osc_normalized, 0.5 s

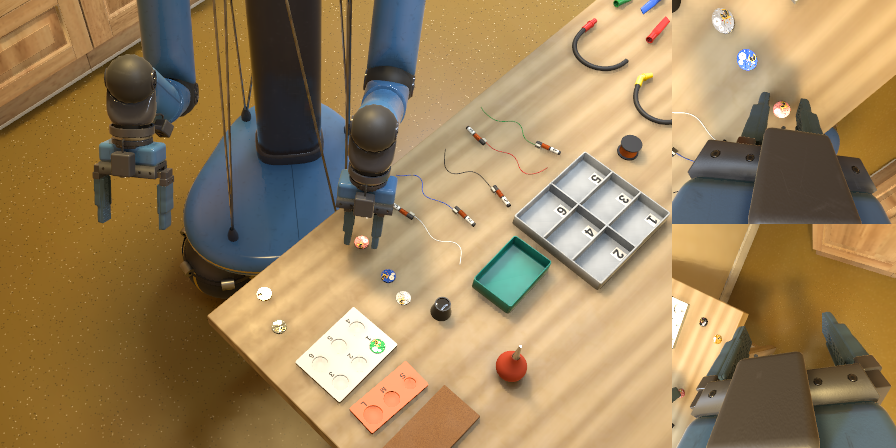R 511 -283 938, 63 -10 -77, -30 -95 -12, 94. L 522 90 836, 32 -9 -94, -27 -96 0, 37. Camera 1318 -63 2156, -53 7 -85, 11 99 2

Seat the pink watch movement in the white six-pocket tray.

[0.000, 0.000, 0.000, 0.000, 0.000, 0.000, -1.00, -0.021, 0.002, -0.040, 0.000, 0.000, 0.000, 0.22]
